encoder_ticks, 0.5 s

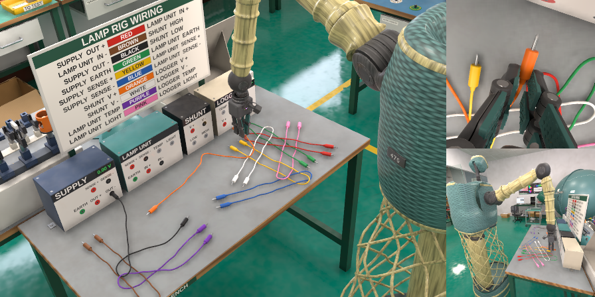R joints 160 63 -61 109 -68 -7 64, 226 -791 834, 1 -5 -100, -96 -29 1, 13. Torso joints 804. Base. Camera 936 714 2064, -30 -72 -62, -89 44 -8
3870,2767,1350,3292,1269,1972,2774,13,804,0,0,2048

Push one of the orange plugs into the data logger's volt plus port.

3819,2742,1373,3310,1249,2008,2815,0,805,0,0,2048
